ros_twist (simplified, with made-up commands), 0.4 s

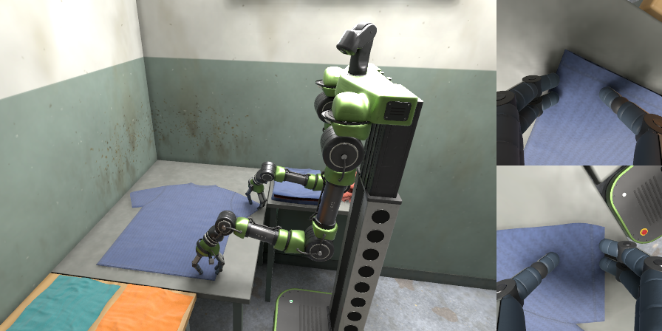R 389 -235 838, 0 0 -100, -85 53 0, 44, tips 0 -31 146, 12 30 146, -12 30 146. L 510 251 838, 0 0 -100, 94 35 0, 44, tips 0 31 145, 12 -30 147, -12 -30 146. Base. Camera 235 1102 1760, 13 -88 -46, -99 -15 2

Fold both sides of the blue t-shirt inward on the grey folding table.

right_twist: {linear: {x: -0.001, y: 0.000, z: -0.002}, angular: {x: 0.00, y: 0.00, z: 0.00}}
right_gripper: {position: 0.041}
right_thumb: {thumb_x: 0.000, thumb_y: 0.010, thumb_z: -0.001}
right_index: {index_x: 0.000, index_y: -0.008, index_z: 0.001}
right_middle: {middle_x: 0.000, middle_y: -0.008, middle_z: 0.001}
left_twist: {linear: {x: 0.000, y: 0.000, z: -0.004}, angular: {x: 0.00, y: 0.00, z: 0.00}}
left_gripper: {position: 0.041}
left_thumb: {thumb_x: 0.000, thumb_y: -0.009, thumb_z: 0.000}
left_index: {index_x: 0.000, index_y: 0.008, index_z: 0.001}
left_middle: {middle_x: 0.000, middle_y: 0.008, middle_z: 0.001}
cmd_vel: {linear: {x: 0.000, y: 0.000}, angular: {z: 0.000}}
